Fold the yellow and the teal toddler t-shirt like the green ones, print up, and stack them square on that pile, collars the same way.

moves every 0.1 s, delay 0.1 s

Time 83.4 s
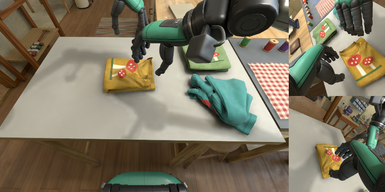C556 R504561316483598511421480557050t515514625i521579625m504579625r488580622l472582609e612534274 L484560352481598500402481500050t515485624i521421625m504421625r488420621l472418609e419532294 E500546

R491495496499517498500e483490517 L469499500499500491500
R492496496499517499500e483491516 L468500500499500491500
R492496496499517500500e484491515 L467501499500500491500
R491496496499517500500 L465502499500500491500
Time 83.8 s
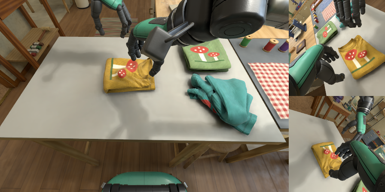C556 R501559314489599512436484575050t515514625i521579625m504579625r488580622l472582609e606530281 L472560352495600500400495500050t515485624i521421625m504421625r488420621l472418609e409536289 E500546

R490496497499517499500 L464503499499500491500
R491497497499515499500 L465504500499500492500
R492499498499514499500 L469504500500500493500
R494499498499511500500 L476503500500500495500e488502490
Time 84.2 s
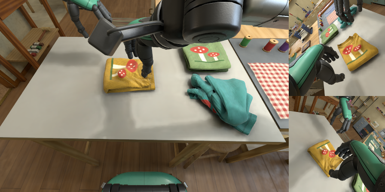C556 R498558313493599513455485588050t515514625i521579625m504579625r488580622l472582609e597527288 L458561352508600500400508500050t515485624i521421625m504421625r488420621l472418609e400540283 E500546

R495499498500508500500 L483503499500500496500e491500493
R497500499500504500500 L491501499
hold
L500500500
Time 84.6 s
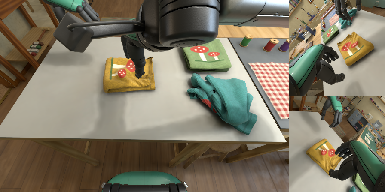C556 R495557312495599513466486593050t515514625i521579625m504579625r488580622l472582609e591526291 L450562351514599501401514500050t515485624i521421625m504421625r488420621l472418609e396540279 E500546

hold
Rt500505500i500497500m500497500r500497500l500497500 L501500500t500496500i500502500m500503500r500503500l500504500
R494501501501502500500i500495500m500495500r500495500l500495500 L504501499499500499500t500494499m500501499r500505500l500505500
R487503503502504500500t500505500i500498500m500499500 L508502498499500498500t501481497i500509499m500505499
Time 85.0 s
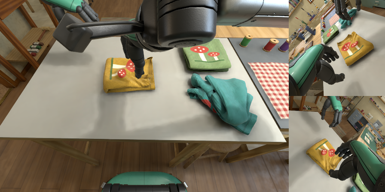C556 R495558313495599513466486593049t515515625i521579625m504579625r488580622l472581609e591526291 L450562351514599500401514500049t515485624i521421625m504421625r488421622l472419609e396540279 E500546

R480506505503506500500t501518497i500492499m500496499 L512505497500500497500t500498500i500504500m500503500
R475509506504508501500t500505499i500497500m500499500 L514508496500500496500t501489499i500506500m500504500
R472512506505510501500t501514497i500491499m500494499e462499513 L516511496500500494500t500508502i500498501m500501501
R471515506506510501500t499491501i500503500m500500501e459499511 L516512496500500494500
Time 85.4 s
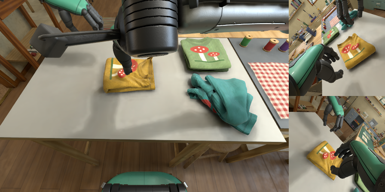C556 R488560315496598517473482595030t516528623i521572625m504575625r488575622l472577609e581526295 L455564350517598500402517500034t515475624i521427625m504425625r488425622l472423609e397543279 E500546

R474516505506511501500i500503500 L515513496500500494500i500498500
R478519504506511502500 L513515497500500494500t500503500
R484520503506511502500t500495501 L509516498500500494500
R489521502506510501500 L506517498500500494500
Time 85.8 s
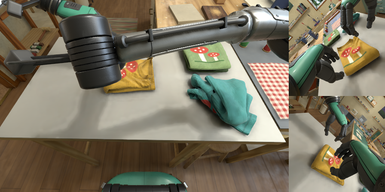C556 R478567317498597526489474596038t515521624i521573625m504574626r488575622l472577609e565527299 L461570349526597500403526500040t515480625i521426625m504426626r488425622l472423609e397547278 E500546

R494522501504507501500 L503518499
R497524500502504501500e489509500 L501519499500500498500
R500525500 L501519500
R500524499 L500519500
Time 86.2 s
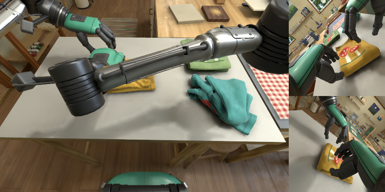C556 R475576318500595531499469595040t515519625i521574625m504574626r488575622l472577609e558531300 L463578349531595500405531500040t515480625i521426625m504426626r488425622l472423609e397551276 E500546

R500520499 L500516500
R500515500 L500511500
R501507500 L500506500
hold
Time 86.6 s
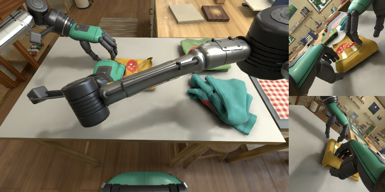C556 R474585318499595532499468595040t515519625i521574625m504574626r488575622l472577609e557535300 L463584349531595500405531500040t515480625i521426625m504426626r488425622l472423609e397554276 E500546

hold
R500500500 L500499499
hold
R499501500 L500501500
R499502500 L500502500
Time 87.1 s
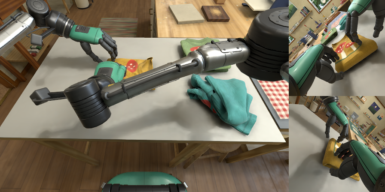C556 R475585318499595532499468595040t515519625i521574625m504574626r488575622l472577609e557536300 L463585349531595500405531500040t515480625i521426625m504426626r488425622l472423609e397554275 E500546

R499504501 L501504500
R499506502 L501506499
R499507502 L501507499
R499507502 L500507499
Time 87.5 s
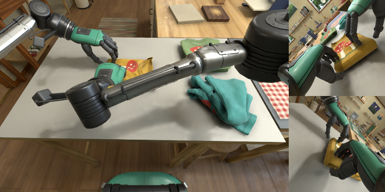C556 R474587319500595531499469595040t515519625i521574625m504574626r488575622l472577609e556536300 L463587349531595500405531500040t515480625i521426625m504426626r488425622l472423609e397555275 E500546

R499507501 L500507500
R499507501 L501507500
R499505501e497499500 L501505500
R499503501 L501504499
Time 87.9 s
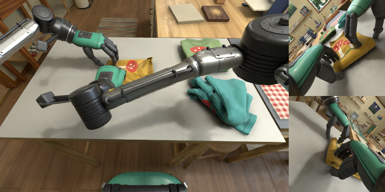C556 R474590320499595532499468595040t515519625i521574625m504574626r488575622l472577609e556538299 L463590349531595500405531500040t515480625i521426625m504426626r488425622l472423609e398556275 E500546

hold
L500502500
R500502501
Rt501500500 L500502500500500499500t500501500
hold
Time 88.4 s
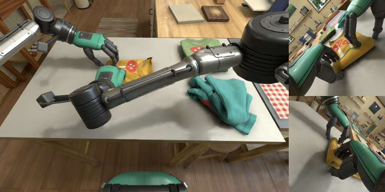C556 R474590320499595531499469595040t514519624i521574625m504574626r488575622l472577609e556537300 L463590349531595500405531500039t515480624i521426625m504426626r488425622l472423609e398556275 E500546

hold
R500502502502501500500t501503500i500498501m500497500r500497500l500497500 L501502501500500499500t501498500i500502500m500504499r500503500l500504500
R500502503503501500500t501505500i500496501m500494500r500494500l500495500 L502502501500500497500t501496500i500504500m500506499r500505500l500506500
R500503503504500500500i500496500l500495500 L503502500500500496500t500496500i500504500r500505500l500506500
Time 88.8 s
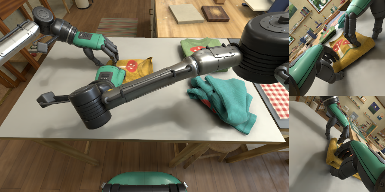C556 R474590320500595533500467595037t515521624i521573626m504573626r488574622l472575609e555537300 L463590349532595500405532500037t515479624i521427625m504427625r488426622l472425609e397557275 E500546

R500502503505500500500t500504500i500494500m500494500r500494500l500495500 L504502500499500495500t500496500i500504500m500504500r500505500l501506500e500502499
R500502503505500500500t500503500i500493499m500494499r500494500l500495500 L504502500499500494500t500497500i500504500m500504500r500505500l501505500e500502499
R500502503506500500500t500503500i500495500m500494500r500494500l500495500 L502502500500500494500t500497500i500504500m500504500r500505500l500505500
R501502503507500500500t500503500i500494500m500494500r500494500l500495500 L502502500500500493500t500497500i500504500m500504500r500505500l500505500
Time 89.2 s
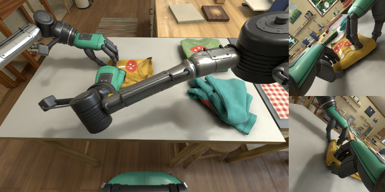C556 R473591321499592538500462592024t515527624i521566625m504566625r488566622l472569609e555537300 L465590349538592500408538500027t515474624i521432625m504433625r488433622l473432609e398557275 E500546

R500502502508500500500t500503500m500495500r500494500l500495500 L502502500500500492500t500497500i500504500m500504500r500505500l500504500
R500502502507500500500i500495500m500494500r500494500l500495500 L503502501500500492500i500504500m500504500r500505500l500505500
R500502502507500500500t500503501i500494500m500494500r500494500l500495500 L503502501500500493500t500497500i500504500m500504500r500505500l500505500
R501501503i500494500m500494500r500494500l500495500 L503501500i500505500m500504500r500505500
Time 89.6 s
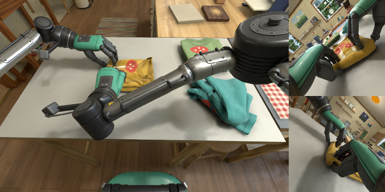C556 R473591322499588547500453588015t515531624i521561626m504560626r488559622l472563609e553538300 L466590349547588500412547500018t515470624i521437625m504438625r488439622l472438609e398560274 E500546

R500501504t500503500i500494499m500494499r500494500l500495500 L503500500499500498500t500498501i500505500m500504500r500505500l500505500
R501501504t500505500i500493499m500493499r500494499l501495500 L504500500t500497501i500505500m500505500r500505500l500505500
R500500503t500506499i500493499m500493499r500494499l501495500 L504499500i500505500m500505500r500505500l500505500
R500500503t500506500r500494500l500495500 L503499500t500494500i500506500m500505500r500505500l500505500
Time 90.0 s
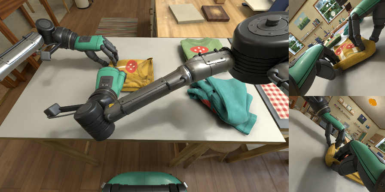C556 R474591323499587550500450587007t515533625i521555626m504554626r488552622l472557609e553538299 L467590349550587500413550500011t515468625i521442626m504442625r488445622l472444609e399561274 E500546

R500500503t500502499i500493499m500493499r500496500l500495500 L502499500t500493500i500506500m500506500r500505500l500505500
R501500502i500493498l500495500 Lt500492499i500507499m500506499r500505500l500505500
Rt500506499i500496499m501497499l500496500 L501500500t500491499i500507499m500507499r500505500
Rt502523493i499490496m501495496 Lt500495499i500508498m500507499
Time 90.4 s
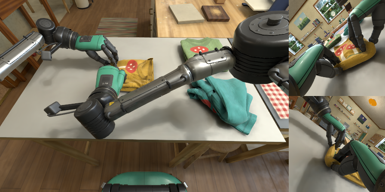C556 R473590324499587550500450587005t515531625i521551626m503550627r487547622l472551609e553537300 L468590349550587500413550500006t515467626i521446626m504446626r487451622l472450609e399561274 E500546

R500501501500500499500t504538484i498483492m501491494 Lm500507499
Rt506547474i497476487m501487492 Lt501476492i499512495m501507496
Rt506545475 Lt504460482i498519491m501511493
R501501500 Lt506449472i497525487m501514491
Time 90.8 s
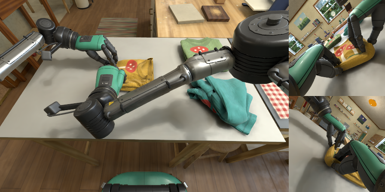C556 R473590324500587550500450587002t515535625i521552626m504552626r487548622l472549609e553537300 L468590349550587500413550500004t515467626i522449626m504448627r487453622l472451609e399561274 E500546

Rm500485492
hold
Ri497475487
Ri497474487m503485492
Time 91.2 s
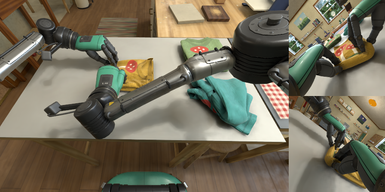C556 R474590324500587550500450587001t515536625i522553626m501551626r487548622l472549609e553537299 L468590349550587500413550500002t516464626i521447626m508447627r487453622l472451609e399561274 E500546

Rt507544475
hold
Rt506544475
hold
R500498501 L501498500
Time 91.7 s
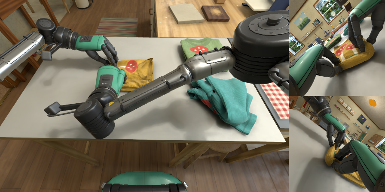C556 R474590324500587550500450587001t515536625i521553626m505552626r487548622l472549609e553537300 L468590349550587500413550500002t516464626i521447626m508447627r487453622l472451609e399561274 E500546

R501496501499500500500 L501495500500500501500
R502492500498500500500e503493501 L501491500
R502489500497500500500e504491501 L502489500500500502500
R502486500497500500500 L503486500500500502500
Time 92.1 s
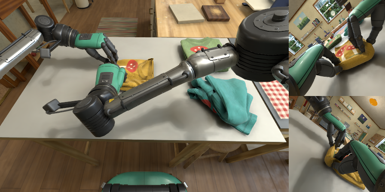C556 R474588324500587549500451587001t515536625i521553626m505552626r487548622l472549609e553536299 L468588349549587500413549500002t516464626i521447626m508447627r487453622l472451609e399560274 E500546

R502485500497500500500 L503484500501500502500
R503485500497500500500 L502484499500500502500
R502485500497500500500 L502484499500500502500
R502486500497500500500 L503485500500500502500
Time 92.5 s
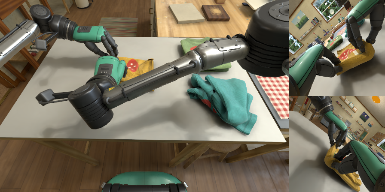C556 R475582324500589545500455589001t515536625i521553626m505552626r487548622l472549609e556533300 L469581349546589500411546500002t516464626i521447626m508447627r487453622l472451609e398558275 E500546

R502488500497500500500 L503488500500500502500
R502491501 L502490500500500502500
R501493501498500500500 L501492499
R500496500
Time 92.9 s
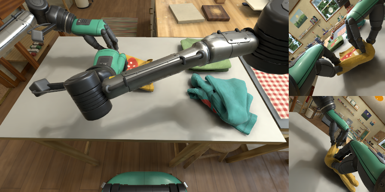C556 R476578324500591542500458591001t515536625i521553626m505552626r487548622l472549609e558531300 L470577349544590500410544499002t516464626i521447626m508447627r487453622l472451609e398556276 E500546

L500498500
hold
hold
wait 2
R502496499499500500500e502495500 L502496500500500501500
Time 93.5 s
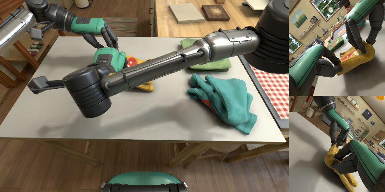C556 R476577324500591541500459591001t515536625i521553626m505552626r487548622l472549609e558531300 L470576349544590500410544499002t516464626i521447626m508447627r487453622l472451609e398555276 E500546

R504492499 L505492500500500502500e500492503
R507487499498500500500 L509486500500500503500
R510484500497500500500 L510482500501500504500
R512481500495500500500 L512480501501500504500
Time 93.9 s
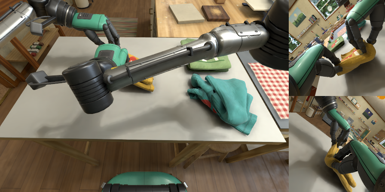C556 R477574324500592539500461592001t515536625i521553626m505552626r487548622l472549609e560529300 L472572349541591500409541499002t516464626i521447626m508447627r487453622l472451609e398553277 E500546

R513479501495500500500 L513478502500500504500
R513479501495500500500 L513477502500500504500
R514479502496500499500 L513476503500500505500
R515478503496498499500 L513476503500498505500
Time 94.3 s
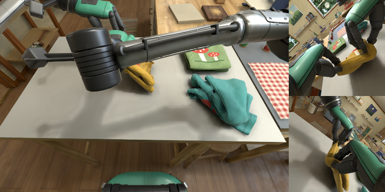C556 R483566324499595532500468595001t515536625i521553626m505552626r487548622l472549609e566526299 L477564350536593500407536500002t516464626i521447626m508447627r487453622l472451609e401549281 E500546

R516478503496495499500e524489494 L513476504500495505500
R517478504496493500500e527489492 L513477504500493505500
R518477505496493500500 L513476504500493505500
R518479505496493499500 L513477504500493505500
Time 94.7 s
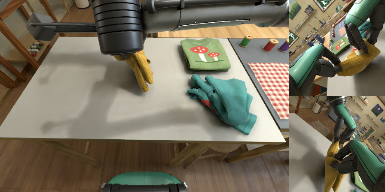C556 R489557326498596527493473596001t515536625i521553626m505552626r487548622l472549609e576522297 L482555352529596502405529493002t516464626i521447626m508447627r487453622l472451609e404543285 E500546

R518480505496494499500 L511478504500493505500
R517483506496493499500 L510481503500493505500e506482506
R516484506496493500500 L507484503500493505500
R514487506498491500500 L506487503500491503500
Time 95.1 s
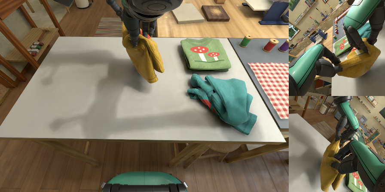C556 R496549328496598522483478596001t516536625i521553626m505552626r487548622l472549609e586521293 L486546353522597504404522483002t516464626i521447626m508447627r487453622l472451609e407537288 E500546

R513489507499490500500 L504488502499490502500
R513490508499489499500 L503489503499489501500
R512490509499489499500 L502490504500489501500
R511490509499489500500 L502491504500489501500
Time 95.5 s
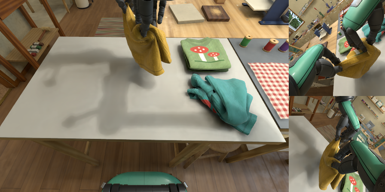C556 R501545331494598519469480593001t516536625i521552626m505551626r487548622l472549609e594521289 L488541355519598505407520470002t516464626i521447626m508448627r488453622l472451609e408532288 E500546

R510491510500490500500 L501491504500489501500
R510492511500490500500 L501491505500489501500
R510492511499489500500 L500492505499490502500
R509492512499489500500e509500493 L500493505499490502500
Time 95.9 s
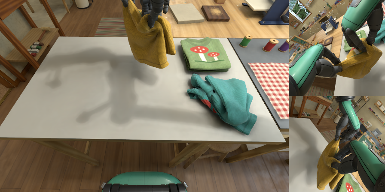C556 R505541335491598517456481588001t517536625i521553626m505551626r487548622l472549609e599523285 L488538357516598508412518455002t515464625i521447626m508447627r488453622l472451609e407529288 E500546

R509493512500489499500 L501492505500489501500m497515492
R508494512500489499500 L501494504500489501500
R507495512499489500500 L500494503500489501500
R507495512499490500500 L500495503499489501500
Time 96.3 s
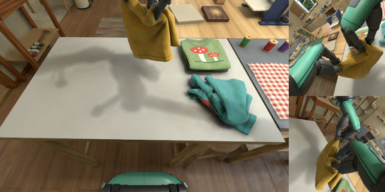C556 R509539340489598515442482580001t517536625i521553626m505551626r487547622l472549609e602524283 L488536359513599509420516442002t515463625i521447626m508447627r488453622l472451609e408527289 E500546

R507496511500490500500 L501496503499489501500
R506496511500489499500 L501496502500489501500
R505496510500489499500 L501496501500489501500e500490499
R505497509500489500500 L501497500500489501500
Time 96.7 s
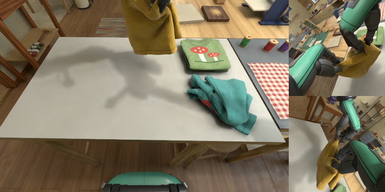C556 R511537345488598513431482570001t517536625i521553626m505551626r487547622l472549609e602525283 L489534360510599510430515430002t515463625i521447626m509447627r488453622l472451609e408524289 E500546

R505498509500489500500 L501497500500490501500
R505497510500489500500 L501498500500490500500
R505497510500489500500 L501498500500489500500
R505498510500489500500 L501498499500489500500
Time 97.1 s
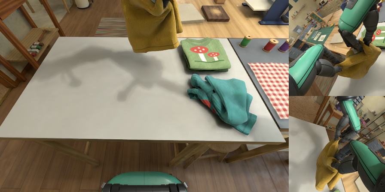C556 R513536349486598511421482558000t517536625i521553626m505551626r487547622l472549609e601526284 L489533360508599511441514421001t514463625i521447626m509447627r487453622l472451609e408521288 E500546

R504498510500490500500 L502497499500489500500
R504498509500490500500 L502498500500489500500
R504498509500489499500 L501498500500489500500
R504498510500489499500 L501498500500489500500
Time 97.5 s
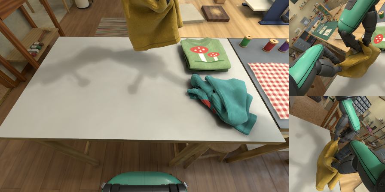C556 R515535353484598508413482546000t518536625i521553626m505551626r487547622l472549609e598528286 L490532360507599512454514412001t514463625i521447626m509447627r487453622l472451609e409519288 E500546

R503499510500489500500 L501498499500489501500
R503499509500489500500 L501499499500489501500
R503498509500489500500 L501498499500489500500
R503498509500489500500 L501498499500490500500
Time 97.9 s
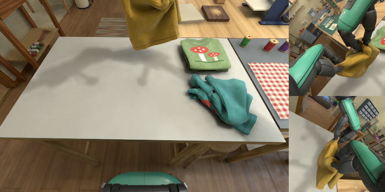C556 R516535356483598505407482531000t518536625i521553626m505551626r487547622l472549609e594528289 L490532360504599513469514406001t514463625i521447626m509446627r487453622l472451609e411517289 E500546

R502499510500490499500 L501499499500490500500
R501499510500490499500 L501499498500489500500e506492501
R501499509500489500500 L501499498500489500500
R501499508501490500500 L501498498500490501500
